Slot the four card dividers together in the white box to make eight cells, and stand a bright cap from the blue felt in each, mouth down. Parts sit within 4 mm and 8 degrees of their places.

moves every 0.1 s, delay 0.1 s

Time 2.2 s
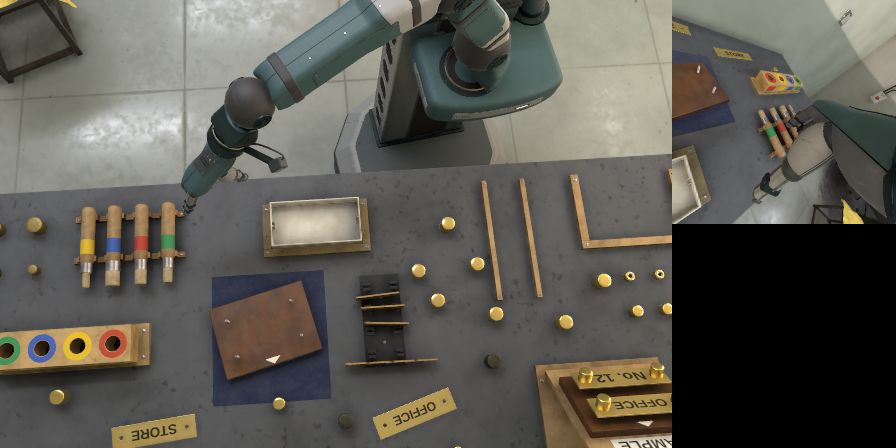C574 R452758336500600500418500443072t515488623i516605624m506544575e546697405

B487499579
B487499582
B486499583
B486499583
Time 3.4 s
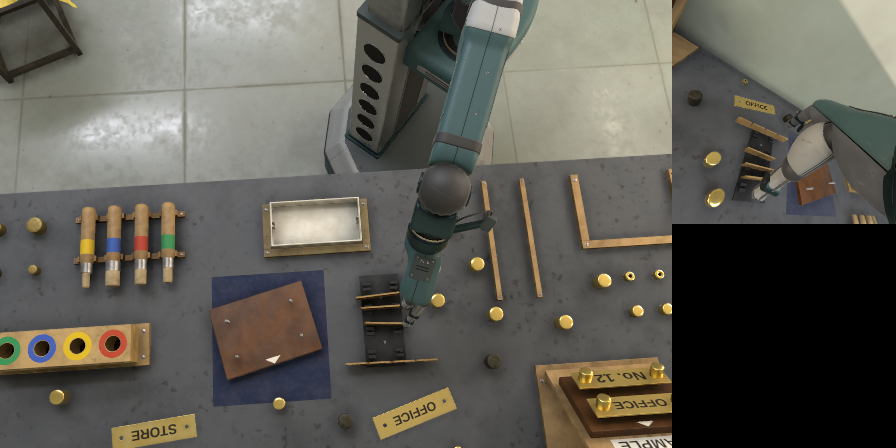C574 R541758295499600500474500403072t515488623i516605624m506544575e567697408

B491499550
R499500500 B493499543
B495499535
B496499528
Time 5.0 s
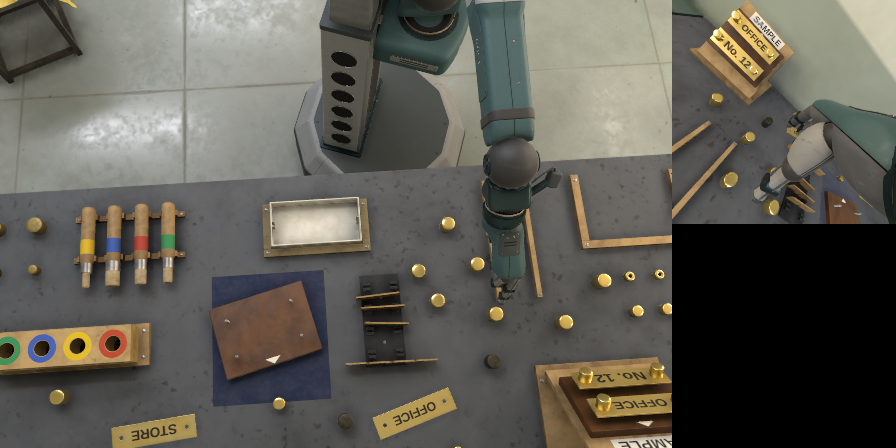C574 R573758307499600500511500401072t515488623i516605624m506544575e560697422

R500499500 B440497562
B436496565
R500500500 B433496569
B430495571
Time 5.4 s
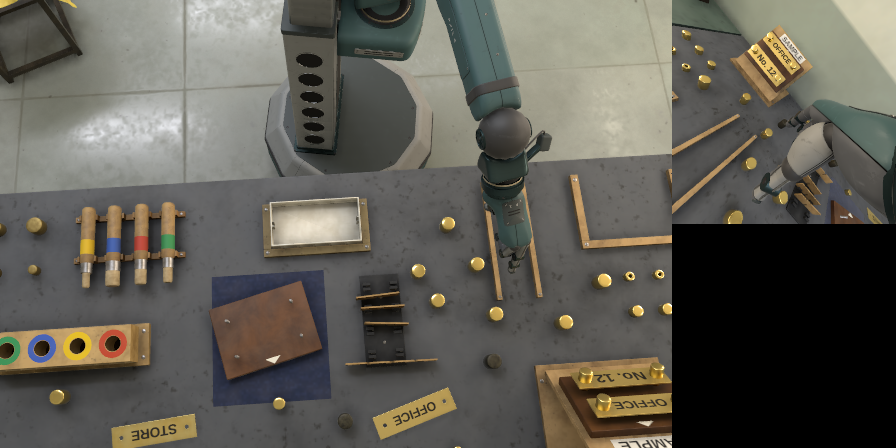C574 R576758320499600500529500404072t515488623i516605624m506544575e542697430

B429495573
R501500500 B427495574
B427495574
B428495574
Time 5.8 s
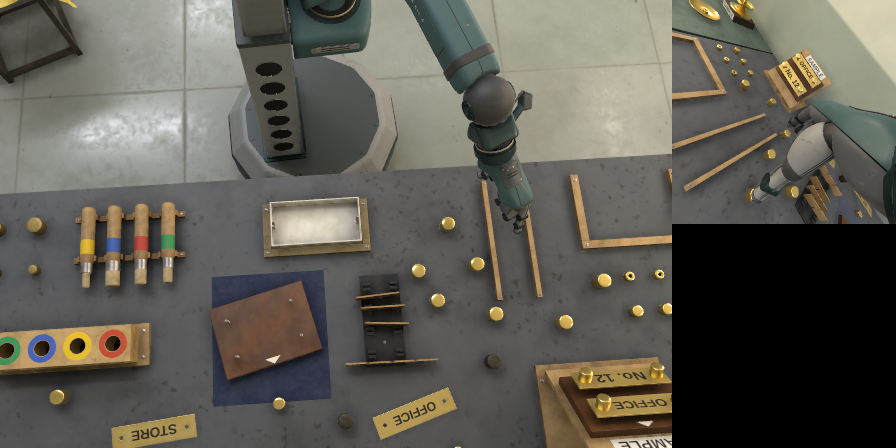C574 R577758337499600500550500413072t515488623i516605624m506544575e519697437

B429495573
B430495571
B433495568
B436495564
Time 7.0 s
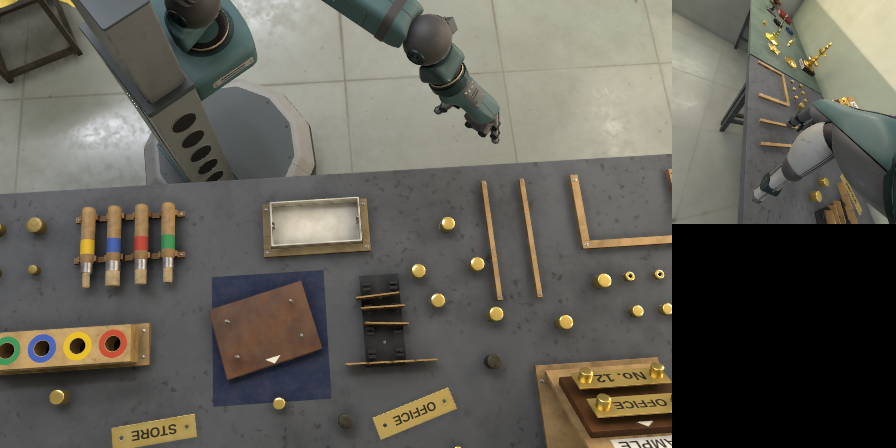C574 R564758373500600499587500450072t515488623i516605624m506544575e463697430

R500500499 B488499508
B495499503
hold
hold
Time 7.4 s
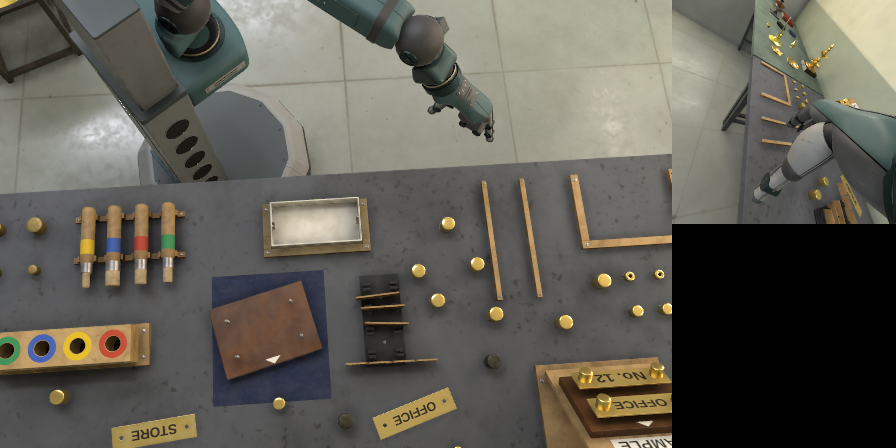C574 R562758373500600499587500452072t515488623i516605624m506544575e458697427

hold
R497501491501503499500t500504501i499496501 B500500500
R493502479502507498500t500512501i499489501
R488505466503512496500t500511501i500489501
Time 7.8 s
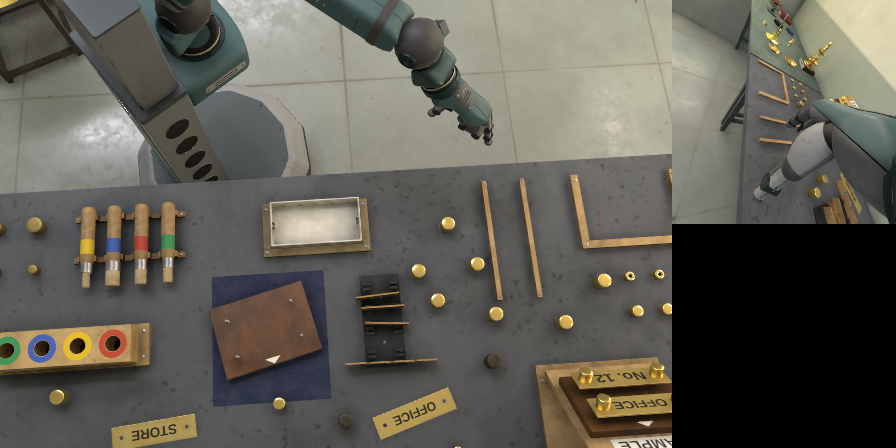C574 R561758370501600500586500448068t515490624i515603625m506544575e458698427

R484507458503515495500t500513500i500487500
R482509452503516495500t500512500i500487500
R481510450503517495500t500513500i500487500
R481510449503517494500t500513500i500487500
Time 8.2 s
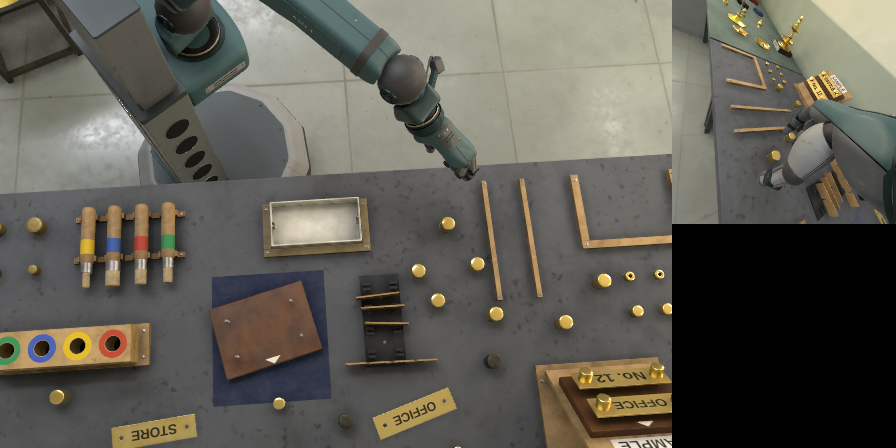C574 R555761352508600504572497431043t515506624i515585625m506544575e458699422

R480509449502517494500t500512500i500488500
R480510449502516494500t500510500i500488500
R481511449502516494500t500509500i500488500
R481511449502516493500t500509500i500489500
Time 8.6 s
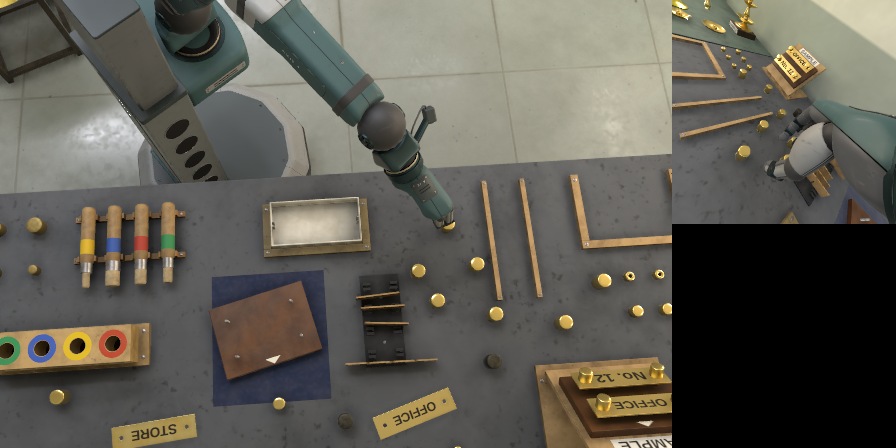C574 R547765331518598506553495415022t515520624i515571625m506543574e458702414

R480511449502516493500t500510500i500495500
R479511449502515493500t500501499i500497499
R480512450502514493500t501511497i502487496m500500498
R480512450502514493500t500502499i500497499m500500499
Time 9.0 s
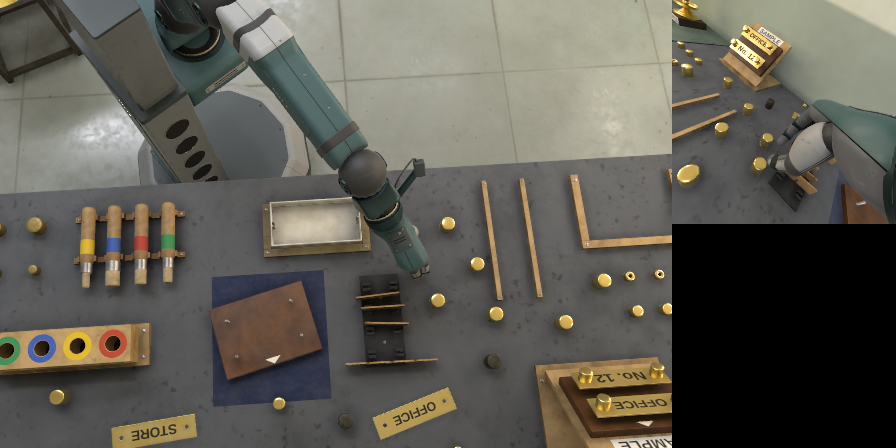C574 R540770309529596504531494405010t515528624i515562625m506543574e459708404

R481512450501514493500t501512497i502490497m500500498
R480513450501514493500t502518494i503485494m500500497
R480514451501513493500t502521492i503482492
R481515453501513493500t499493503i498508503m500500502
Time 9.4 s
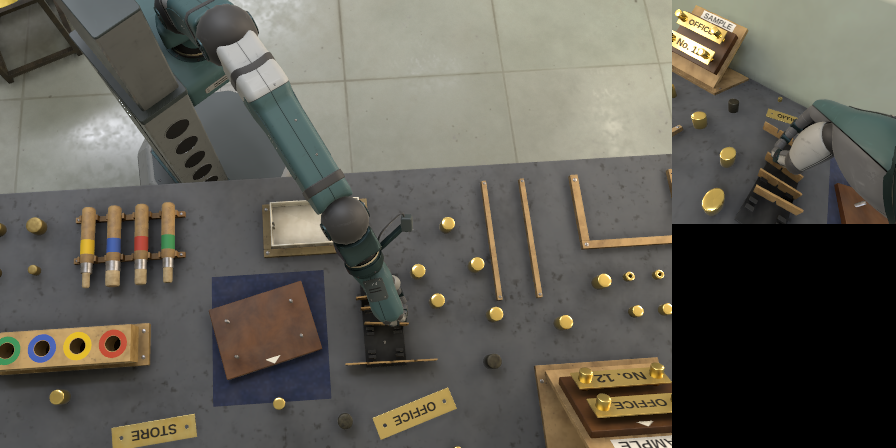C574 R532776288539592500510495401000t517540621i518550621m506544571e459717392

R483515456501512493500i498512504m500500502
R487513467500509494500t499491503m500500502
R491510480499505496500m500500501
R495505491499503498500m500500501
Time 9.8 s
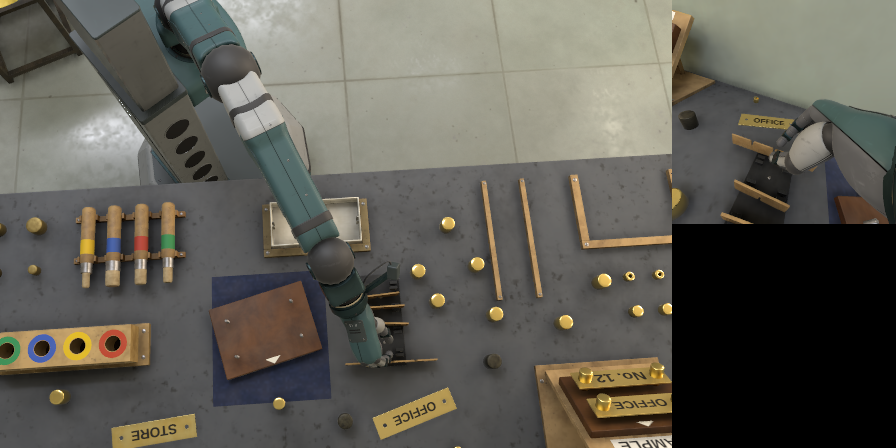C574 R527781272547588494495496400005t515532624i516561625m506544573e459729382

R498503496
hold
R499499500500500500500
Rt500501500
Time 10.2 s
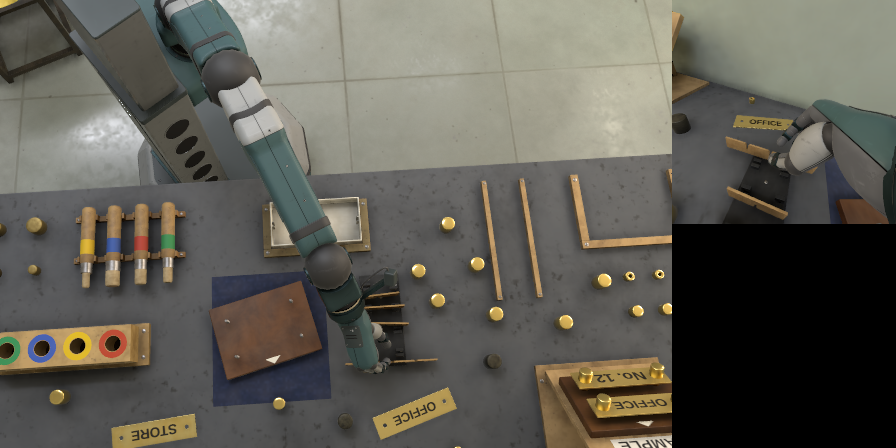C574 R526783270548588493493496400006t515531624i516562625m506544574e459731381

hold
R501501500
R501505497
R501510493
R500516492
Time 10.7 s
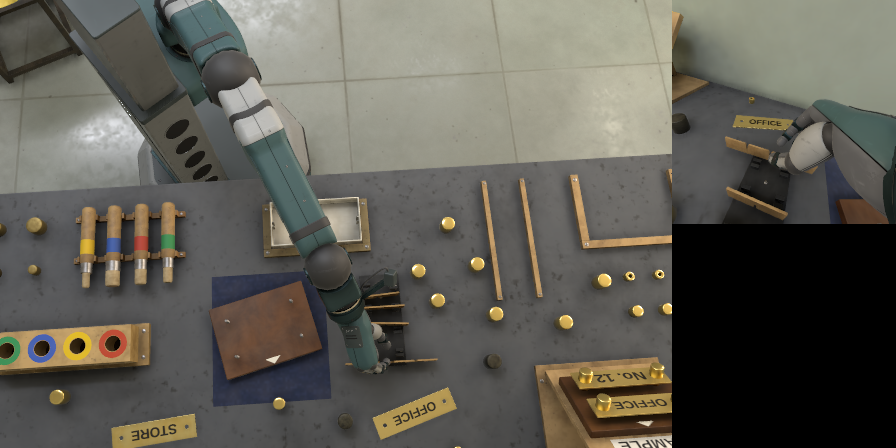C574 R526783270548588493493496400006t515532624i516562625m506544574e459732380

R500518494500500501500
R500515497
R500511498
R500507499
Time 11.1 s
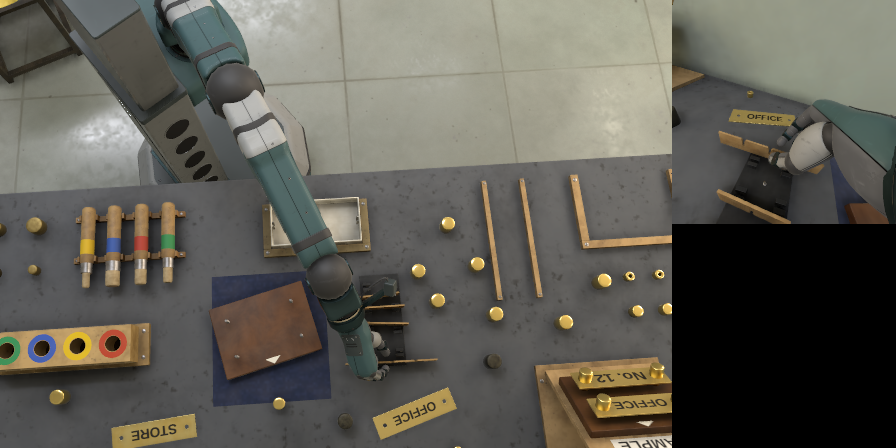C574 R526789267547588494493496400006t515532624i516562625m506544574e460737378

R500503500
hold
hold
R500500500
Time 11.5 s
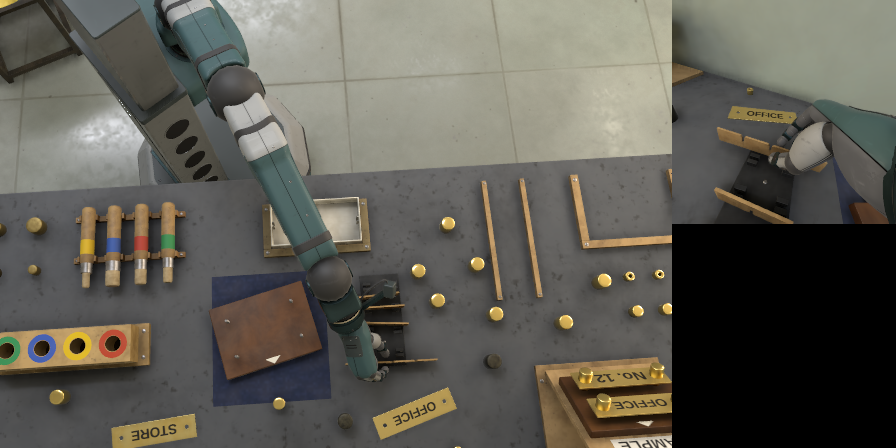C574 R526792267547588494493496400006t515532624i516562625m506544574e460738377

hold
Rt500504500i500496500
hold
Rt500504500i500496500
Rt500504500i501496500
Rt500504500i501496500
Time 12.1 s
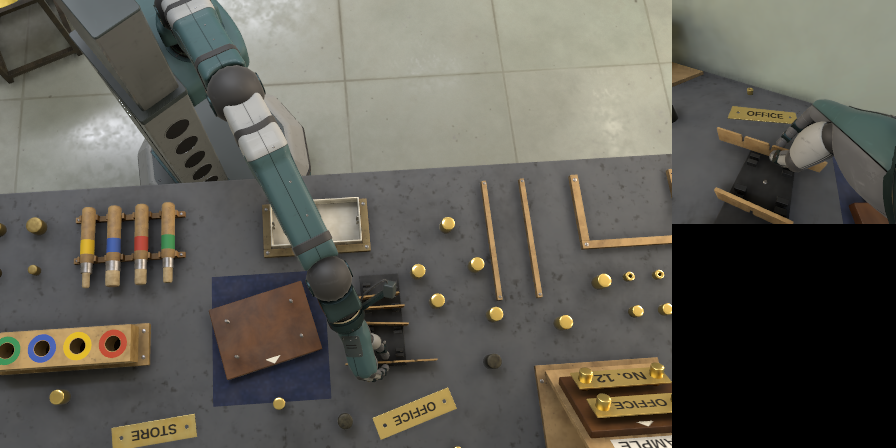C574 R526792267547588494493496400000t515536624i516558625m506544574e460738377

Rt500504500i501495500
Rt500504500i500495500
Rt500500499i500498500
Rt500504498i500496498m500500499
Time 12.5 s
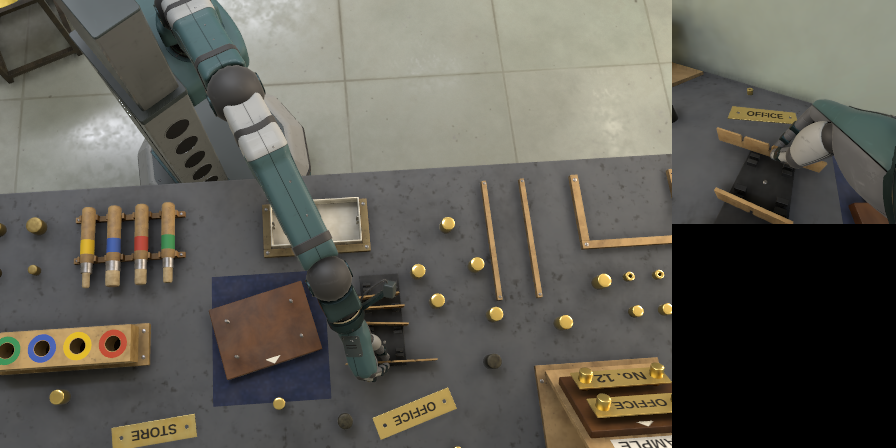C574 R526792267547588493493496400000t515539625i516554626m506544574e460738377

Rt500506498i501493497m500500497
Rt501508498i501497498
Rt501510498i501496499m500500497
R500499500m500500497
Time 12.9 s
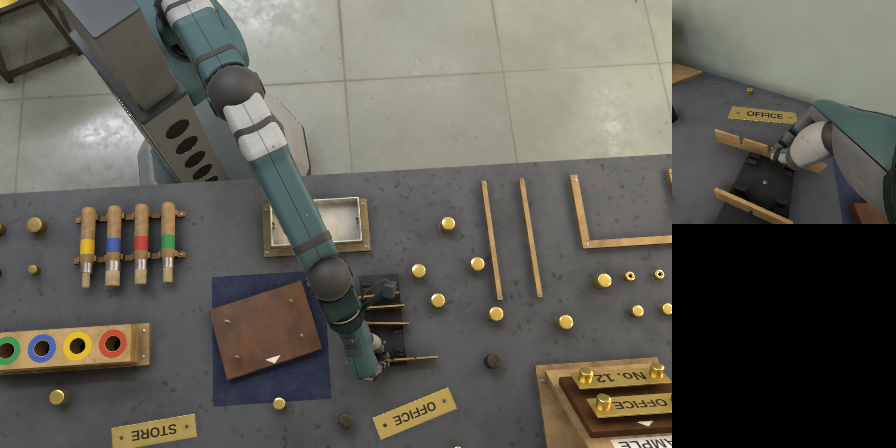C574 R526792267547588493493496400000t515537625i517551625m506544571e460738377

R500494500m500500497
R500487500
R500479500i501493497m500500497
R500474500
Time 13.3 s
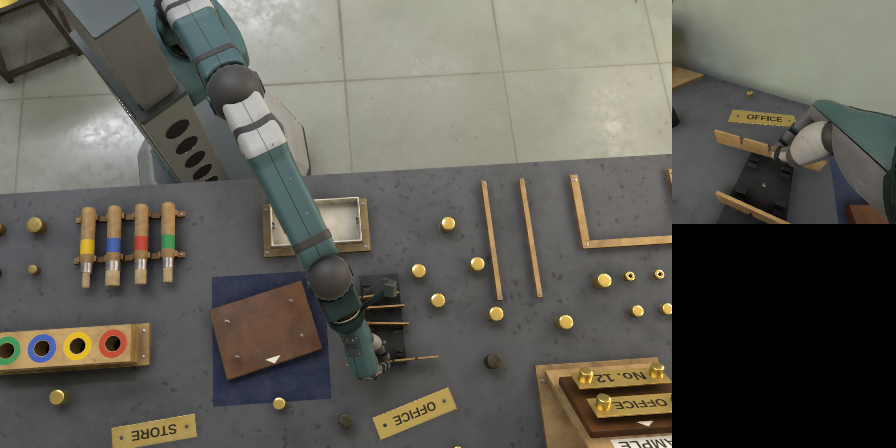C574 R526788267547588494493496400000t515539625i517553626m506544568e460738378

R500478501
R500485501m500501498
R501492500
R501496500
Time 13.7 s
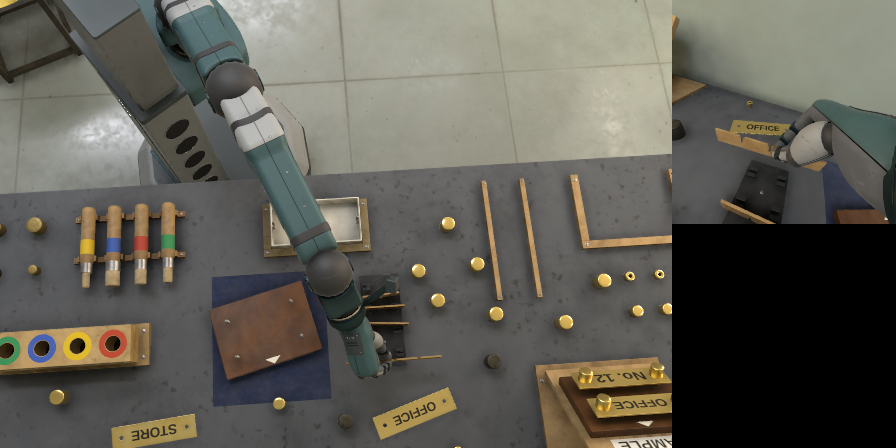C574 R526780267547588494493496400000t515540625i517553626m506544566e460736378

R500499500
hold
hold
hold
R496497509
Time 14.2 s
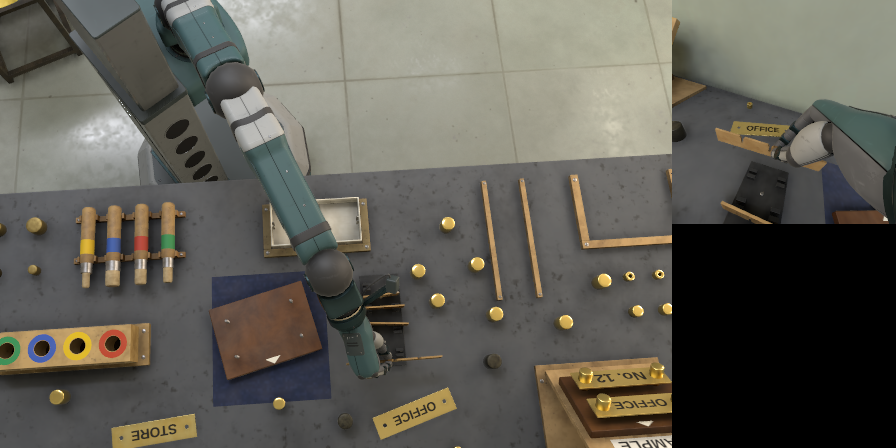C574 R526779267547588494493496400000t515540625i517553626m506545565e460737378

R490494520
R482492533500499501500
R477494542
R474496548501499501500
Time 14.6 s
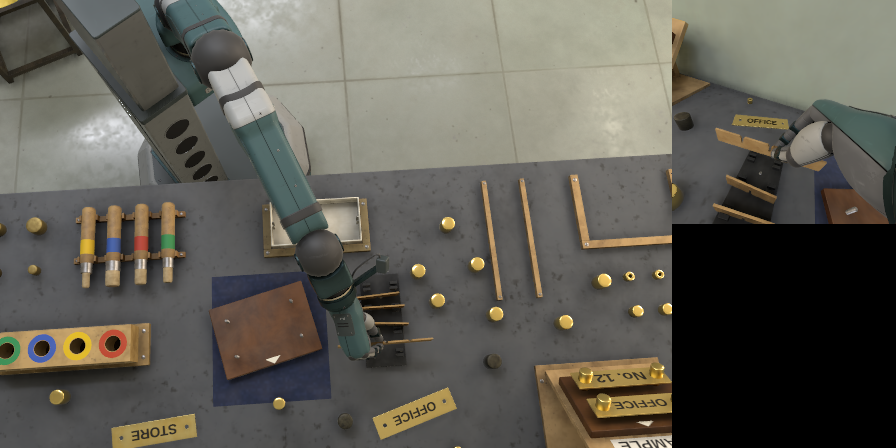C574 R521777277547588493494496400000t515540625i517553626m506545565e456723385

R474497549
R474498548502499502500
R475499548
R475500549
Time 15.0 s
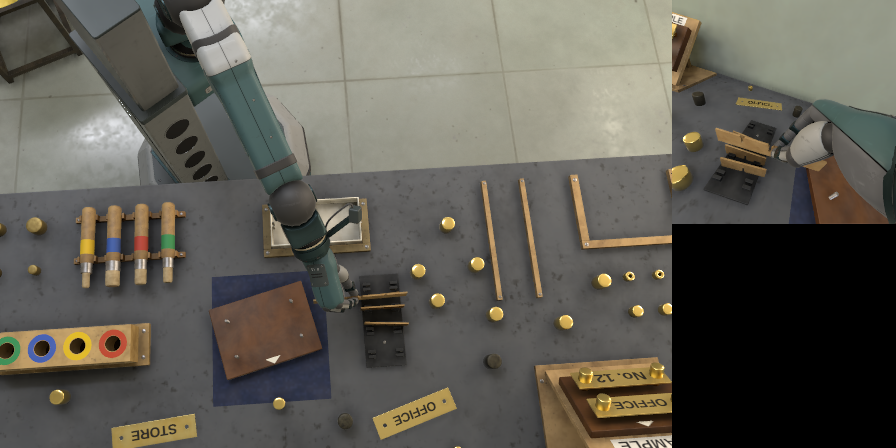C574 R510776298545589494495496400000t515540625i517553626m506545565e447704402

R475501549502499502500
R475502548
R475504548
R475508547
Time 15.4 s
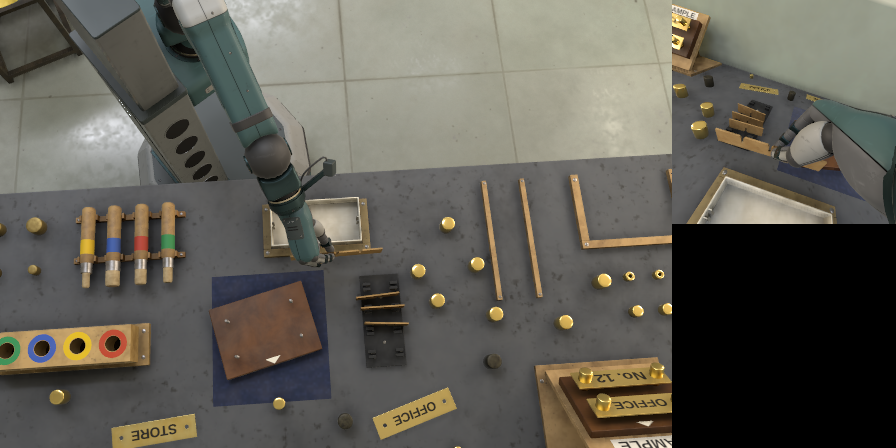C574 R499777318544590495495497400000t515540625i517553626m506545565e439694418

R478511543501499502500
R485513530502499502500
R492513517
R497509506
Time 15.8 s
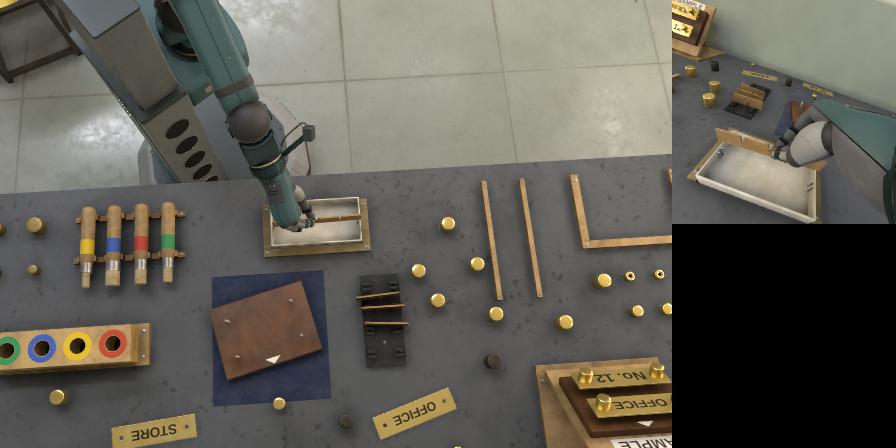C574 R490781334543590496496498400000t515540625i517553626m506545565e432690432

R499504502
hold
hold
R500500500
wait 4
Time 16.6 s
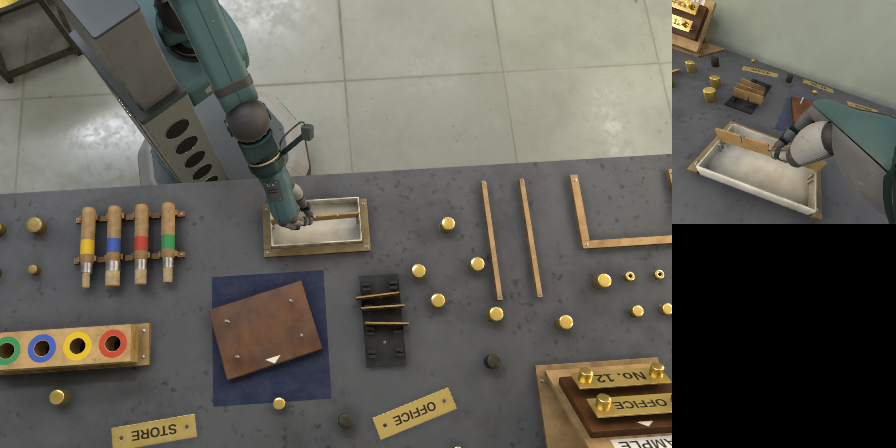C574 R490783335543590497496499400000t515540625i517553626m506545565e432690432

hold
R500503499
R500505499500500501500
R500506499
R500505500
R501504500500500500500
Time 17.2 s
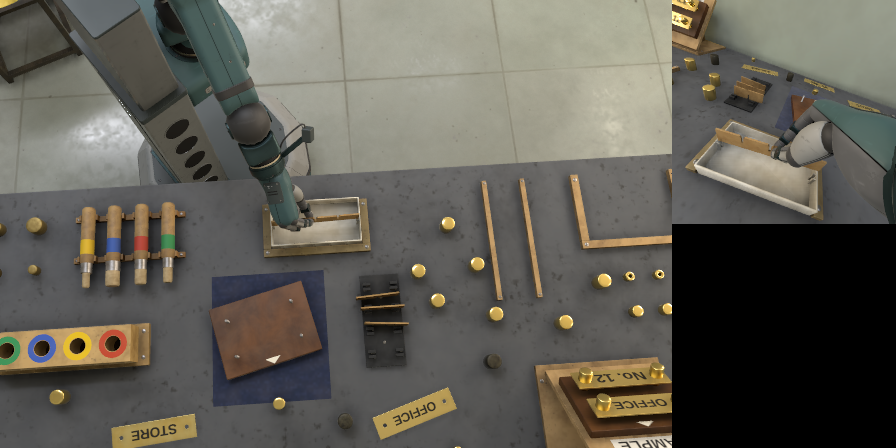C574 R490785335542591497497499400000t515540625i517553626m506545565e432690431

R501504500
R501503501500501499500
R500503502500502498500
R499502502500503497500
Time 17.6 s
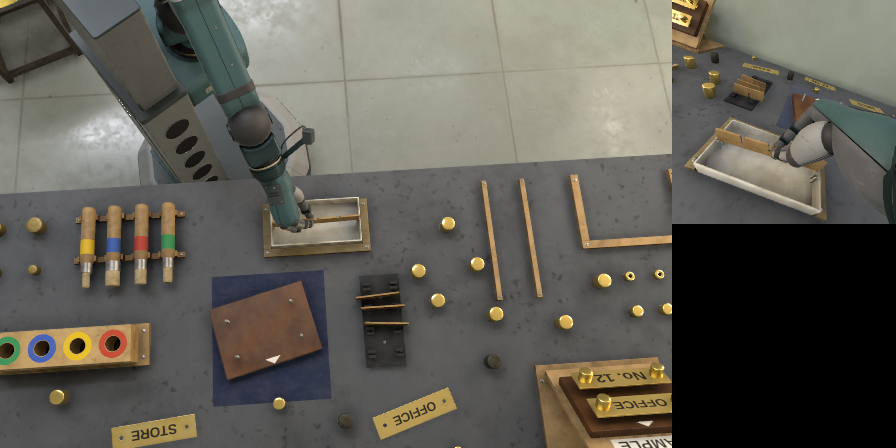C574 R490786335543590497496499400000t515540625i517553626m506545565e433690430

R499502502
R499505502500501499500
R499508501500501499500
R499509500
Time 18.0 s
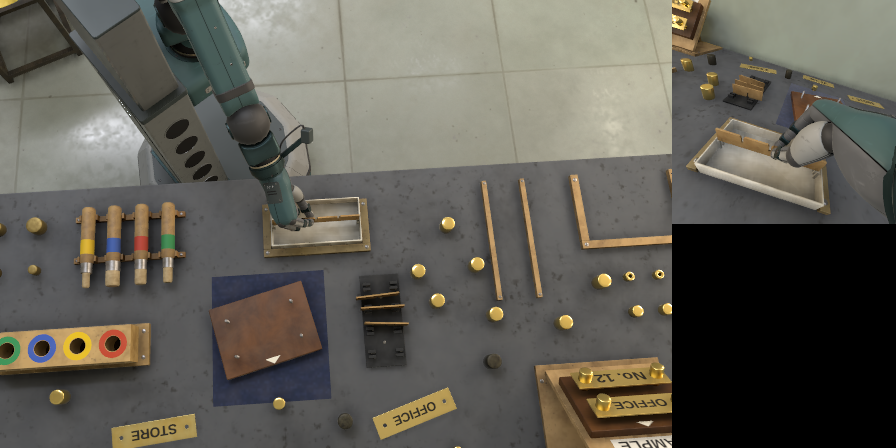C574 R490788336545589496493499400000t515540625i517553626m506545565e433690430

R500508500
R500507500t502508498
R500506500
R500504500
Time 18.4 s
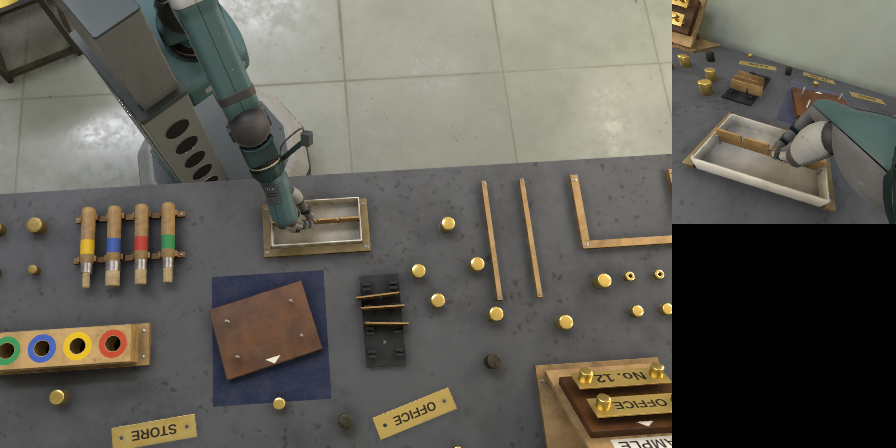C574 R490791336546589496493499400000t515540625i517553626m506545565e434691428

R500503500
hold
hold
Rt501506498i501494498
Rt500502499i500498499
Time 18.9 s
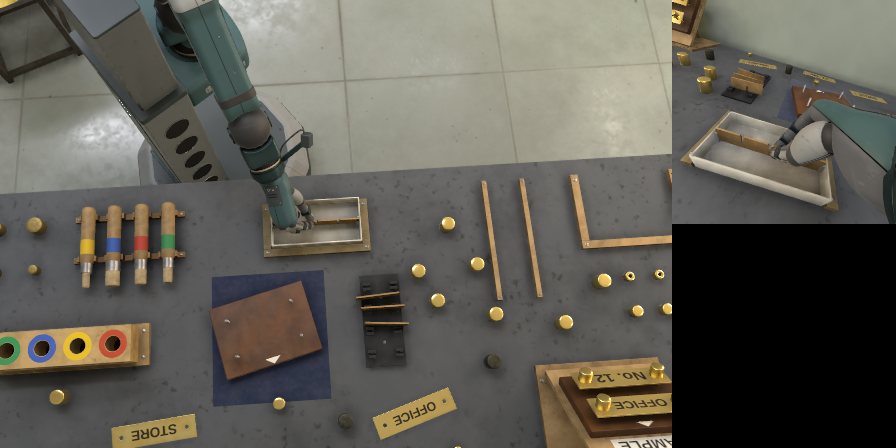C574 R490792336546589496493499400000t516540625i517554626m506545565e434691427

Rt500499500i500501500
Rt500497500i500503500
Rt500495500i500505500
Rt500491499i499509499m500500502
Rt500493500i499506500m500497505
Rt500496500i499503500m500498505
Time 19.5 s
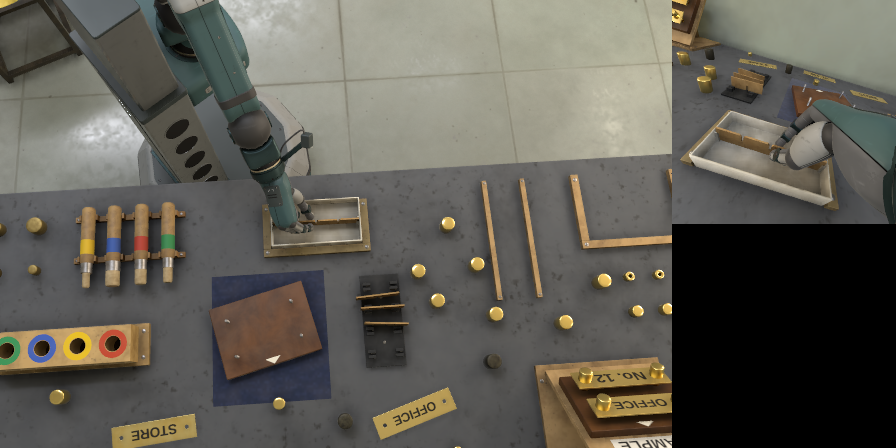C574 R490793336546589496493499400001t516535624i517559626m506545565e434691427

Rm500500503
Rm500500502
R500497500m500500502
R500489500m500500502
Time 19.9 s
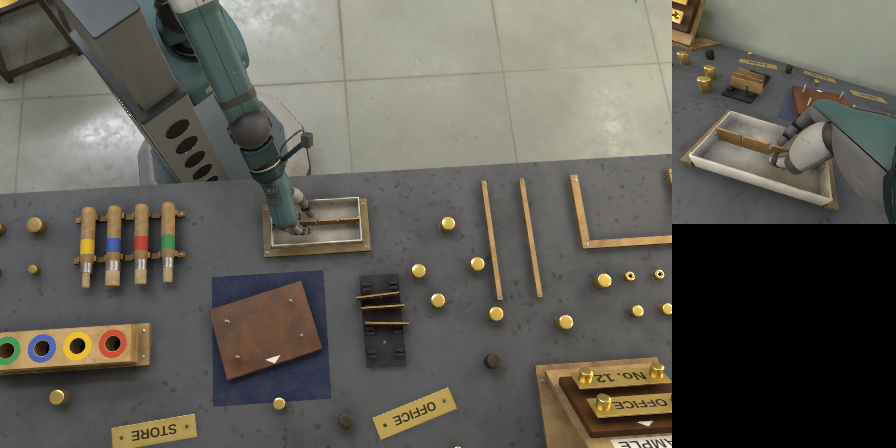C574 R490793336546589496493499400006t516531624i516562626m507543570e434691427

R502480497500501499500m500500502
R513479483500501498500m500500502
R525482468499501497500m500500502
R531488459499501497500
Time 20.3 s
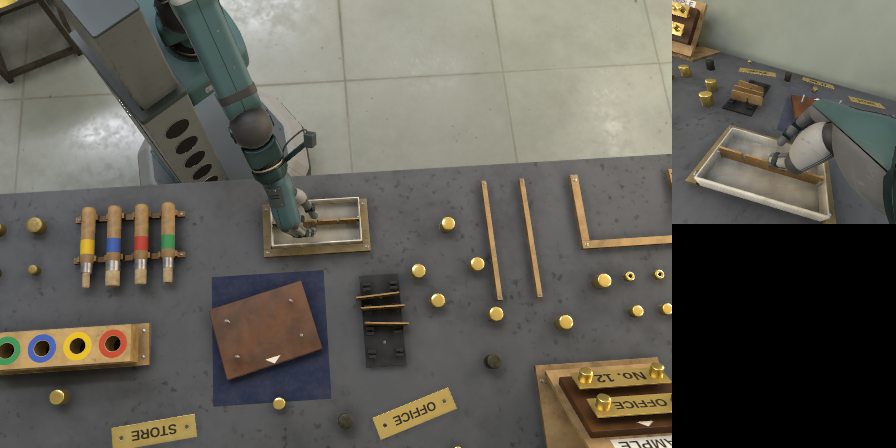C574 R493785331548588495492499400006t516531625i516562626m507543573e434691428

R532492457499501496500m500501501
R533495457499501496500
R533497456499501496500
R533499456498501496500
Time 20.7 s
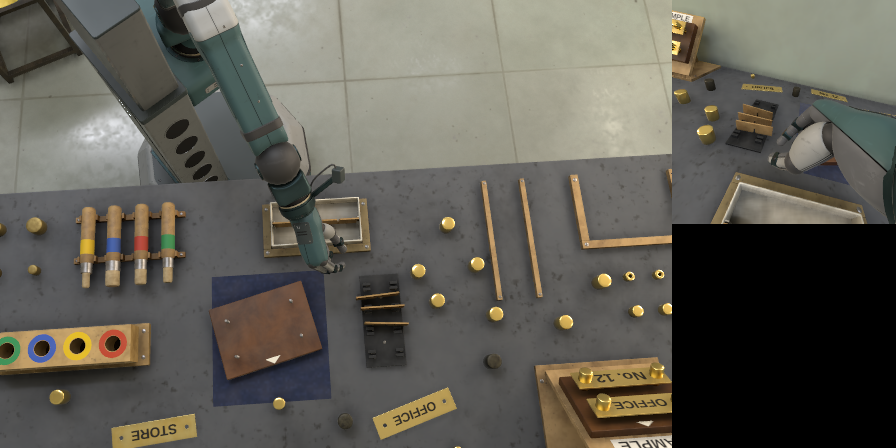C574 R506782315551586494491499400006t516531625i516562626m507543574e442696415

R533500457498501495500
R533502457499502495500
R530505460499502496500
R521507470498501497500
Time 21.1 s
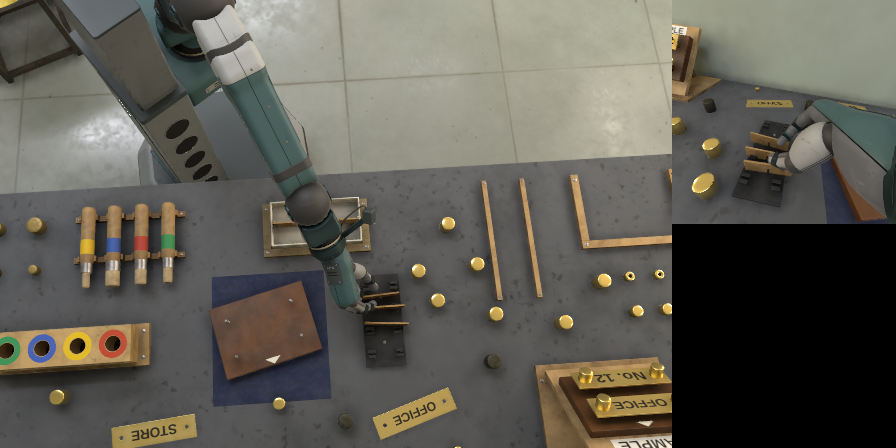C574 R522782294556582492488499401006t516531625i516562626m507544574e451707400

R513507482498501497500
R506505491499501498500
R502503496
hold
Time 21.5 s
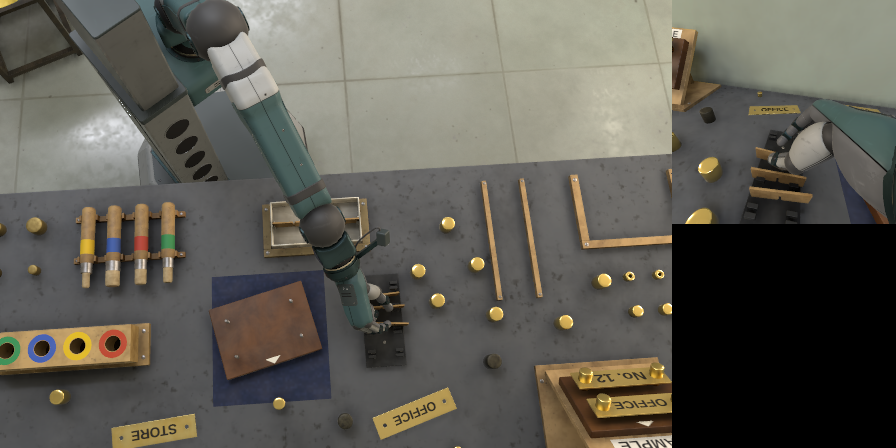C574 R527784287558581491487498401006t516531624i516562626m507544574e455715393

hold
R499505496
R499510492
R500513493
